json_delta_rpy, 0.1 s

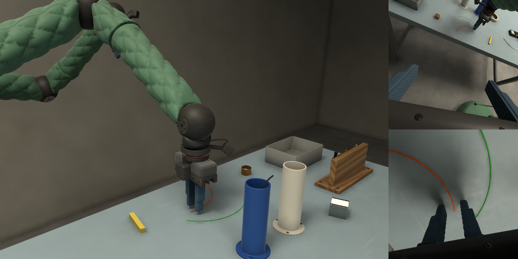R 655 -515 22, 0 0 -100, 4 -100 0, 24. L 745 34 312, 1 -75 -66, -96 -19 20, 110. Camera 210 -1189 479, 52 80 -31, 84 -54 1

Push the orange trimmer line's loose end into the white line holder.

{"right": {"position": {"x": 0.0, "y": 0.8, "z": -1.2}}, "left": {"position": {"x": 0.3, "y": -0.3, "z": -0.2}}}
